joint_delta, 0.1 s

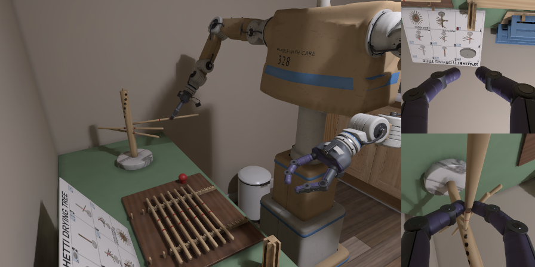R joints 5 98 -62 108 11 -10 29, 346 -540 221, 68 4 -73, 32 88 34, 4, tips 0 -11 145, 0 10 146. L joints -33 12 -5 140 0 -42 -74, 359 255 284, 89 -11 -44, 7 99 -11, 18, tips 0 17 146, 0 -17 146. Torso joints 684. Base. Camera 792 621 654, -42 -82 -39, -88 48 -5

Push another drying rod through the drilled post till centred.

R510474518467479509494496t500510496i500485493 L500500500500500500500501t500500500i500500500 B500500500
